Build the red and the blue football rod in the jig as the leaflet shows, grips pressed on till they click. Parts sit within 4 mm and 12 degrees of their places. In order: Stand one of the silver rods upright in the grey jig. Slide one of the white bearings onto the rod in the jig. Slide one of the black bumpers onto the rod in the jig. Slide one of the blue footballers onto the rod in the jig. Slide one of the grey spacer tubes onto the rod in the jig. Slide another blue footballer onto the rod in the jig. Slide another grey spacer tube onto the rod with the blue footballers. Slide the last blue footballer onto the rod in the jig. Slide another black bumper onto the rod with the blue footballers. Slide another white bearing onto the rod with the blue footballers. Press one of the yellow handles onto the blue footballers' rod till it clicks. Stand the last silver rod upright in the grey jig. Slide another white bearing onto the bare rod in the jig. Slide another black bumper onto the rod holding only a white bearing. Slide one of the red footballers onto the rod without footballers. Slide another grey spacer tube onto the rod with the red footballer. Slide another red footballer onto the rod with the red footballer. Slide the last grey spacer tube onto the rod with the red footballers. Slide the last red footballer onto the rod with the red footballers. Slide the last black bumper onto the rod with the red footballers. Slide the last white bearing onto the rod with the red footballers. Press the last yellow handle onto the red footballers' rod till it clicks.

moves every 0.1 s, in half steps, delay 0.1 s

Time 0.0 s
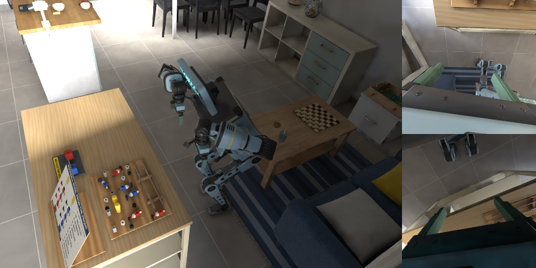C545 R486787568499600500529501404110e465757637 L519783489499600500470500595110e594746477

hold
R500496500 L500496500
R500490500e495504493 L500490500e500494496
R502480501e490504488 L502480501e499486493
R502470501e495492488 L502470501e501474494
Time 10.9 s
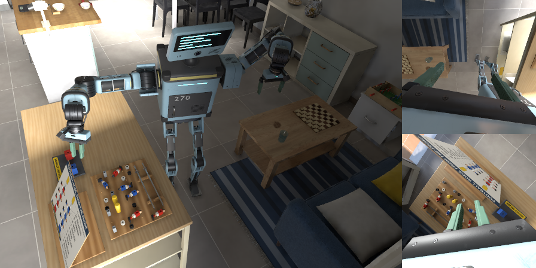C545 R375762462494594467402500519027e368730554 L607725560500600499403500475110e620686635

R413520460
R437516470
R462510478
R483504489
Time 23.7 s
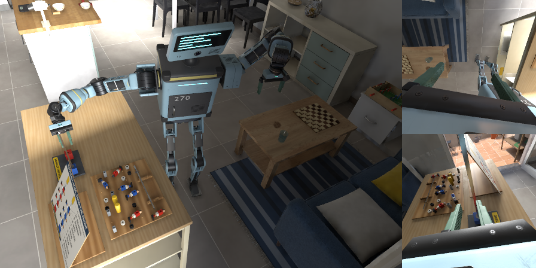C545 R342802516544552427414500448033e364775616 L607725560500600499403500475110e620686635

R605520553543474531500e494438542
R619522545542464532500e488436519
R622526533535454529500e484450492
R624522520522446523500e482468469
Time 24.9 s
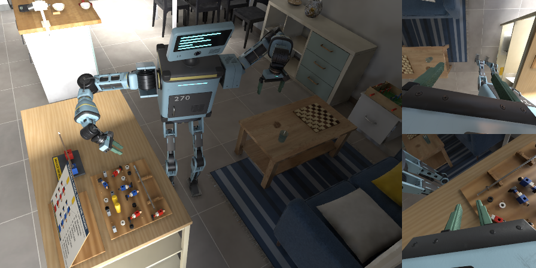C545 R409819526568573507510501401033e356755593 L607725560500600499403500475110e620686635

R531560471501486494500
R513544484
R504524493
hold
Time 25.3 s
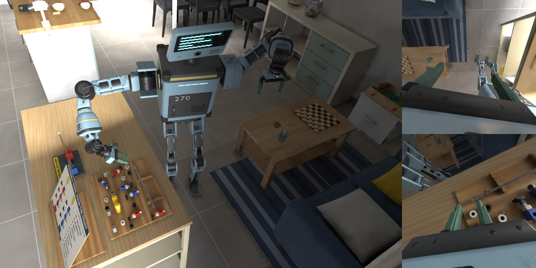C545 R417833520571568518524501403033e360748568 L607725560500600499403500475110e620686635

R500500500500500500500
hold
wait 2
R500518500
R500538500
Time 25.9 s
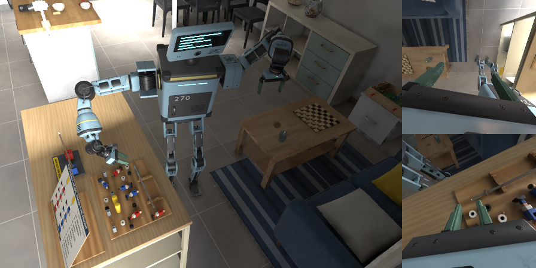C545 R417833520571568518524501403033e361748567 L607725560500600499403500475110e620686635

R500550500e514512473
R500550500e513520475
R499544502
R500530500
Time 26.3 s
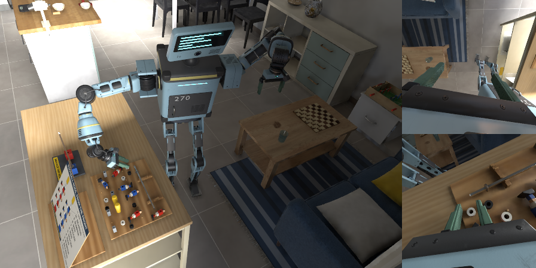C545 R417843520571568518524501403033e363750561 L607725560500600499403500475110e620686635

R500516500
hold
hold
R500500500500500500467
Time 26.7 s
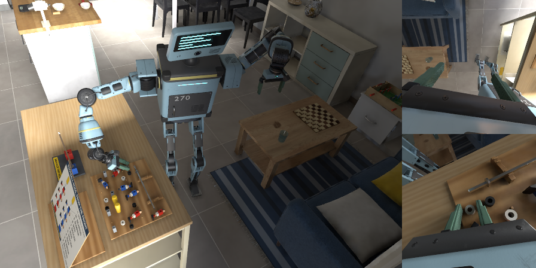C545 R416847520571568518524501403033e365752559 L607725560500600499403500475110e620685635

hold
hold
hold
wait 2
R500480500500502500500
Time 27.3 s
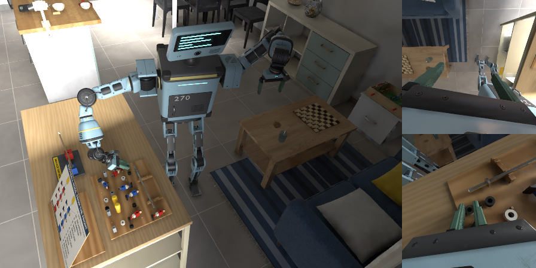C545 R416847520571568518524501403019e365752559 L607725560500600499403500475110e620685635

R496456498500506500500
R482430500500516500500
R467412499500526500500
R453402499500534500500
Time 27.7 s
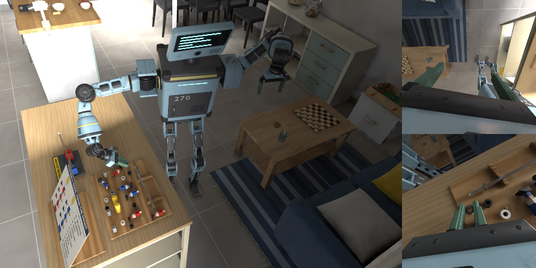C545 R416840520571568515520501402019e361749567 L607725560500600499403500475110e620685635

R442398500500540500500
R434398498501548498500e488478617
R428402497501552498500
R425404498500554500500
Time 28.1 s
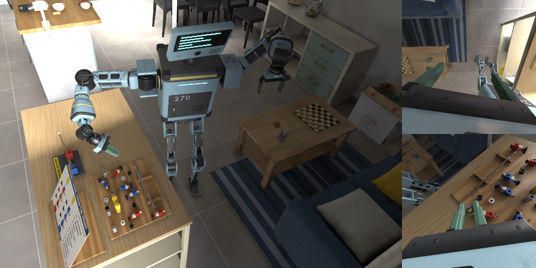C545 R405818519572569494492500400019e355745593 L607725560500600499403500475110e620686635

R423404497500554500500
R420408498500554500500
R419408497500554500500
R417410496500552500500e518474558
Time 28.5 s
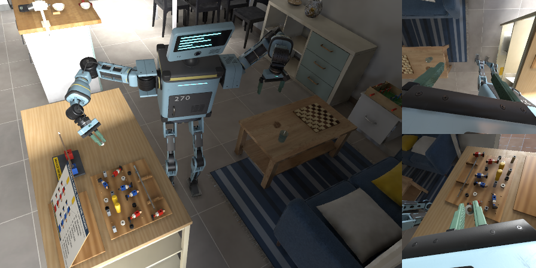C545 R386795518561569462448500415019e357738613 L607725560500600499403500475110e620686635

R415410495498548499500
R412412491498544499500
R413416490500538500500
R420426486500526500500
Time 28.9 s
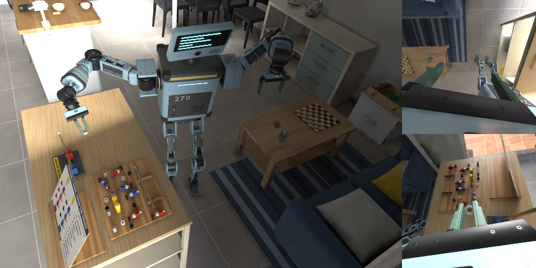C545 R366774517543569442420500440019e361732623 L607725560500600499403500475110e620686635

R429440482499516502500
R446464479
R465484480500502500500
R484494487
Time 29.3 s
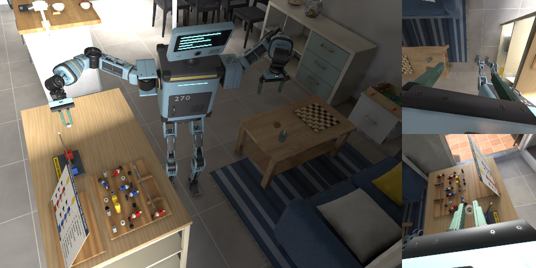C545 R351761514534569437412499452019e360728619 L607725560500600499403500475110e620686635

hold
hold
hold
hold
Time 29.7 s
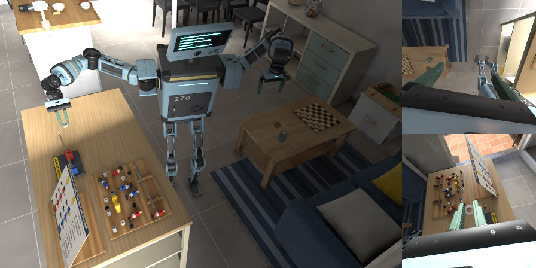C545 R349760512534569437412500452019e360728617 L607725560500600499403500475110e620686635

hold
R488500485
R474502471
R468508466
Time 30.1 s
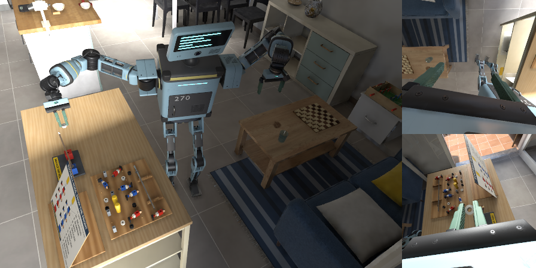C545 R347760510534569437412500452019e359728616 L607725560500600499403500475110e620686635

R470512467
R481516479
R495520493
R500520500
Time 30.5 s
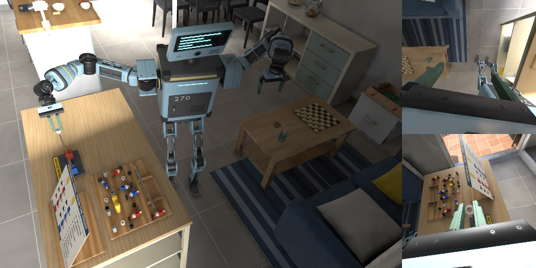C545 R342763504535569437412500452019e357730608 L607725560500600499403500475110e620686635

R500518500
hold
R500504500
hold
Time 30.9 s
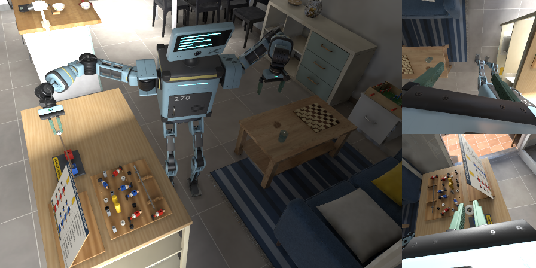C545 R342767504534569437412500452019e357731608 L607725560500600499403500475110e620686635

hold
hold
R500520500
R500546500
R501574498e497524501
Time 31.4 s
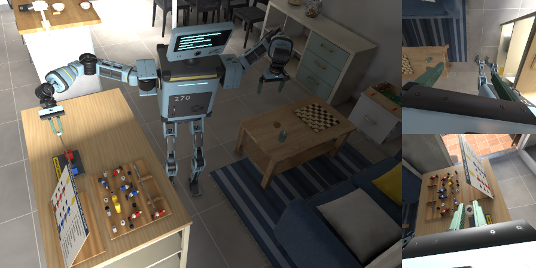C545 R342768505534569437412500452019e357731608 L607725560500600499403500475110e620686635

R500594500e496530498
R500606500e496530494
R500610500e496530489
R500612500
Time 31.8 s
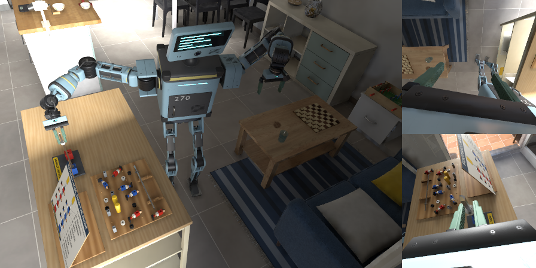C545 R342785505535569437412500452019e356737607 L607725560500600499403500475110e620686635

R502612501
R499612502
R500610500
R500598500
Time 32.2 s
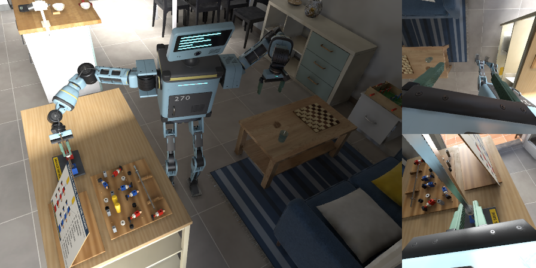C545 R342813505535569437413500452019e356745602 L607725560500600499403500475110e620686635

R499580502e500538473
R499556502
R500536500
hold
